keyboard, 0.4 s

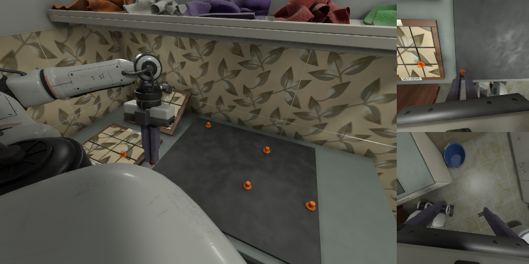R 477 255 -170, 0 100 0, 56 0 -83, 128. L -140 392 376, -7 97 -24, 96 -1 -30, 12. Base. Head 56 38. Camera 475, 0 62 79, 100 0 0

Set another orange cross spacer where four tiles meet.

L> a57 f3 w71 e4 x4
